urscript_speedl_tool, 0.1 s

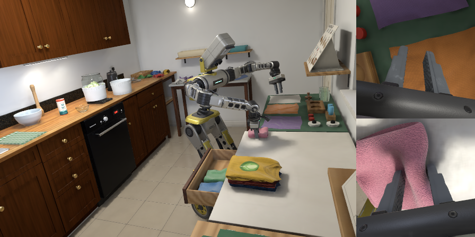R 403 681 1557, 14 96 23, -37 27 -89, 33. L 684 535 1958, 1 90 -43, -62 34 71, 24. Base. Camera 1501, -4 31 95, 99 14 0

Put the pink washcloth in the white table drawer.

speedl(in_tool([-0.002, -0.014, 0.002, 0.12, 0.01, -0.01]), a=5) # right
rq_move(195) # right
speedl(in_tool([0.000, 0.000, 0.000, 0.00, 0.00, 0.00]), a=5) # left
rq_move(200) # left
set_base([0.000, 0.000, 0.00])
